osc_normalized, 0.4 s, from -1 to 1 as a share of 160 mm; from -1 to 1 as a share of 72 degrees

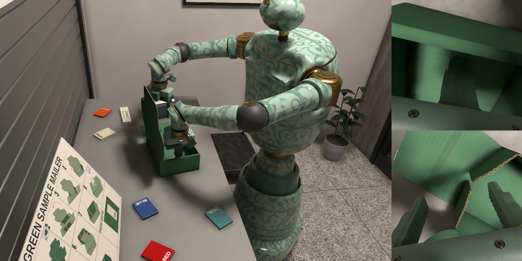R 527 -186 121, 0 -1 -100, -69 73 0, 75. L 525 36 34, -1 -6 -100, 100 -4 -1, 0. Base. Camera 887 953 790, -36 -77 -53, -92 40 5

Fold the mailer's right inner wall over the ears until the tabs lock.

[0.000, 0.000, 0.000, 0.000, 0.000, 0.000, -0.37, 0.003, 0.047, -0.014, 0.031, -0.002, 0.000, -0.07, 0.000, 0.000, 0.000]
